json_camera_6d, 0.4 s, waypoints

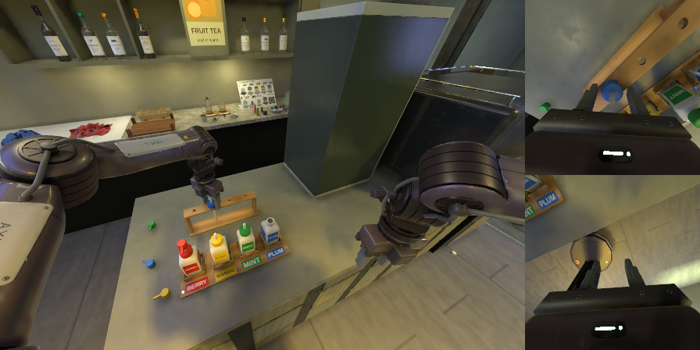R 262 206 421, 0 78 63, 100 -5 7, 44. L -200 111 691, 0 78 63, 88 30 -37, 54. Base. Camera 647, 0 -78 -63
{"right": {"position": [0.262, 0.206, 0.421], "rotation": [-0.085, -0.625, 0.776, 0.996, -0.052, 0.067], "gripper": 0.044}, "left": {"position": [-0.200, 0.111, 0.691], "rotation": [0.479, -0.549, 0.685, 0.878, 0.303, -0.371], "gripper": 0.054}, "base": [0.000, 0.000, 0.000]}

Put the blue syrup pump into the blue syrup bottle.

{"right": {"position": [0.262, 0.206, 0.421], "rotation": [-0.085, -0.625, 0.776, 0.996, -0.053, 0.066], "gripper": 0.044}, "left": {"position": [-0.200, 0.111, 0.691], "rotation": [0.479, -0.549, 0.685, 0.878, 0.303, -0.371], "gripper": 0.028}, "base": [0.000, 0.000, 0.000]}
